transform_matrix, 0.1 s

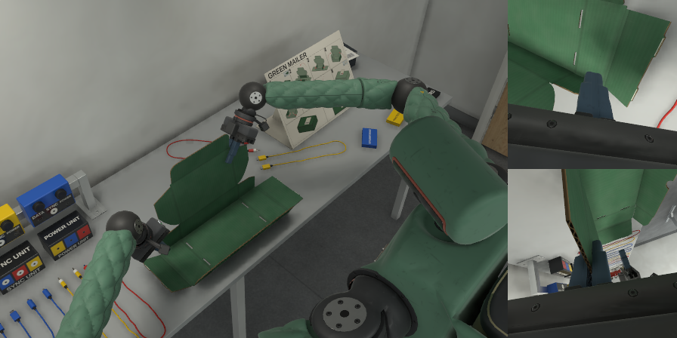R 757 -79 193, -11 65 -75, -99 2 16, 3. L 676 245 118, 1 -47 -88, 3 88 -47, 0. Base. Camera -109 674 1296, 50 -50 -71, -71 -70 0
right matrix: -0.115 -0.987 -0.109 0.757 -0.761 0.017 0.648 -0.079 -0.638 0.158 -0.754 0.193; gripper: 0.003
left matrix: -0.999 0.030 0.014 0.676 0.020 0.880 -0.475 0.245 -0.027 -0.474 -0.880 0.118; gripper: 0.000
base: 0.000 0.000 0.000

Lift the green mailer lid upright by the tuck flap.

right matrix: -0.115 -0.987 -0.110 0.757 -0.762 0.016 0.647 -0.076 -0.637 0.158 -0.754 0.185; gripper: 0.000
left matrix: -0.998 0.001 -0.070 0.720 0.038 0.839 -0.542 0.264 0.058 -0.544 -0.837 0.107
